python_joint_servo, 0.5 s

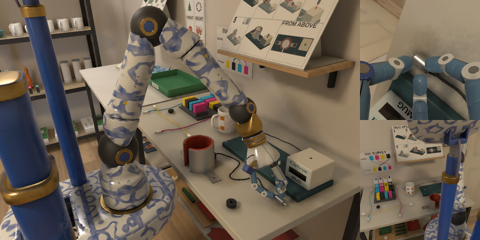R joints -1 16 -27 127 -37 23 -78, 423 -248 37, 16 -45 -88, 8 89 -44, 17, tips 0 -18 144, 13 8 143, -14 8 143. Torso joints 412. Base. Camera -66 -675 561, 39 82 -43, 89 -46 -6
arm.servo_j([-0.023, 0.282, -0.466, 2.215, -0.641, 0.397, -1.368])
arm.gripper.move(0.017)
arm.move_thumb(0.000, -0.018, 0.144)
arm.move_index(0.013, 0.008, 0.143)
arm.move_middle(-0.014, 0.008, 0.143)
torso.move(0.412)
base.move(0.000, 0.000, 0.000)

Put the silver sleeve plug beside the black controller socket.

arm.servo_j([-0.181, 0.401, -0.568, 2.197, -0.798, 0.466, -1.177])
arm.gripper.move(0.030)
arm.move_thumb(0.000, -0.022, 0.147)
arm.move_index(0.019, 0.011, 0.147)
arm.move_middle(-0.023, 0.014, 0.148)
